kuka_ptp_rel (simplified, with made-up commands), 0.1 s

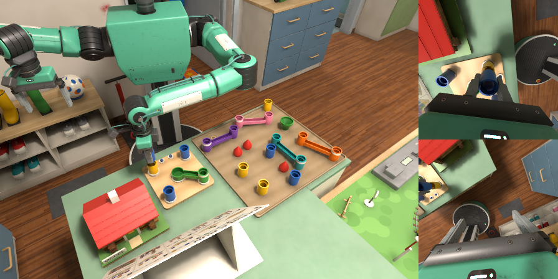R joints 141 67 -119 118 -65 98 -132, 451 -353 1071, 0 0 -100, 0 -100 0, 110. L joints 93 7 -95 87 93 -86 -13, 559 -78 875, 0 1 -100, -100 5 0, 37. Torso joints 534. Base. Camera 1192 1 1561, -68 15 -71, 23 97 -1

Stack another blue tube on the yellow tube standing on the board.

R: PTP_REL {A1 -0.04, A2 0.01, A3 -0.02, A4 0.04, A5 -0.05, A6 -0.05, A7 0.02}
L: PTP_REL {A1 -0.16, A2 -0.05, A3 -0.25, A4 -0.13, A5 -0.13, A6 0.28, A7 -0.08}
L: GRIP(27.1)
